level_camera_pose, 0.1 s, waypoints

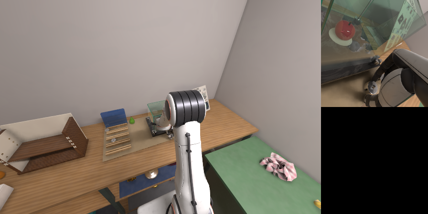R 107 757 626, 14 99 -3, 53 -5 85, 24, tips 21 31 177, 21 92 179, 9 61 105, -14 57 94, -31 56 85. Base. Camera 791, 0 59 81, 100 0 0
R527689406514599497553495585024t500500500i500500500m500500500r500500500l500500500 B500500500

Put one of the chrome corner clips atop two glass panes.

R527690406515599497553494585005t501512498i501492498m500500499r500500497l501500498
